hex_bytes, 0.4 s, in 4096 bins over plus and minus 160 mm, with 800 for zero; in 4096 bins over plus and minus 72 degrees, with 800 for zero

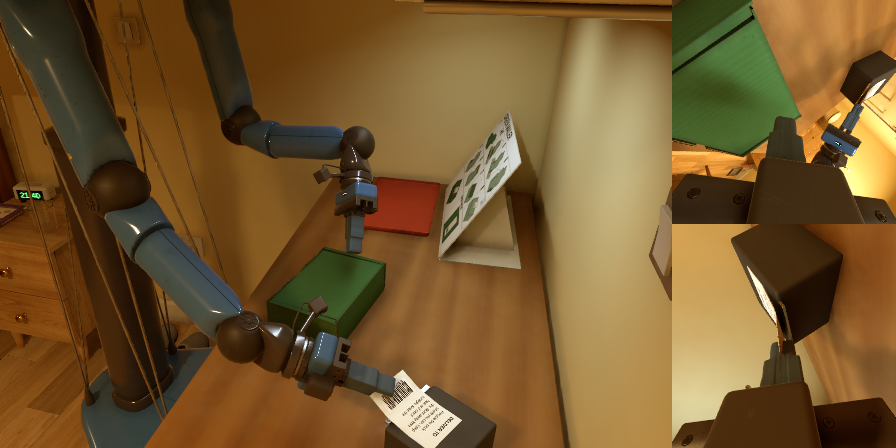R 73 582 584, 93 34 -10, -30 90 30, 0. L 36 540 920, -4 73 -68, 45 -59 -67, 0. Base. Camera 679, 0 47 88, 100 0 0

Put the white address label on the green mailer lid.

6687AC4F77D786172BFEB7FA802806800800800FFF800800800
